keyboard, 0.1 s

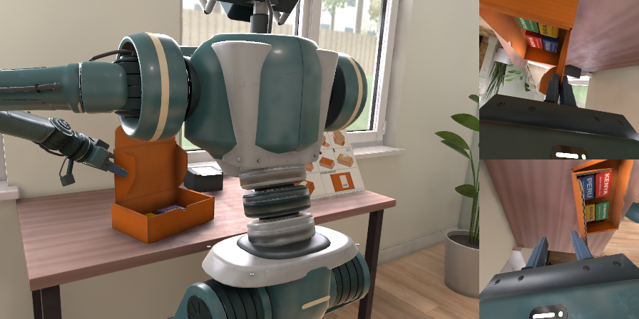R -276 142 1115, -20 98 -3, 75 13 -65, 46. L -314 256 993, 53 58 62, -76 0 65, 6. Base. Camera 410, 1 20 98, 100 -4 0

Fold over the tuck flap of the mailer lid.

R> a9 r3 s10 i2 l1 L> x5
